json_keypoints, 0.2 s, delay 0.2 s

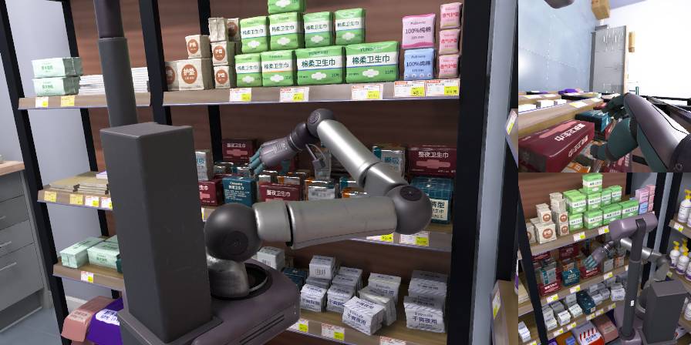R 414 273 1016, 31 62 -72, -88 47 2, 63, tips 15 8 125, 21 86 126, 4 86 125, -12 86 121, -28 89 109. Base. Camera -391 -607 1330, 64 73 -25, 74 -67 -7
{"arm": {"points": [376.4, 198.1, 1102.5, 451.0, 253.0, 1015.5, 377.3, 292.1, 1017.1], "thumb": [14.7, 7.5, 124.6], "index": [21.0, 85.5, 125.7], "middle": [3.7, 86.3, 125.5], "ring": [-12.3, 86.4, 121.5], "little": [-27.9, 88.6, 109.4]}, "base": [0.0, 0.0, 0.000]}

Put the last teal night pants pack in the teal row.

{"arm": {"points": [395.5, 272.4, 1100.3, 438.8, 360.9, 1020.0, 355.5, 356.8, 1014.1], "thumb": [14.8, 6.9, 124.5], "index": [21.0, 85.7, 125.7], "middle": [3.7, 86.5, 125.5], "ring": [-12.3, 86.3, 121.5], "little": [-27.8, 88.6, 109.4]}, "base": [0.0, -0.1, 0.000]}
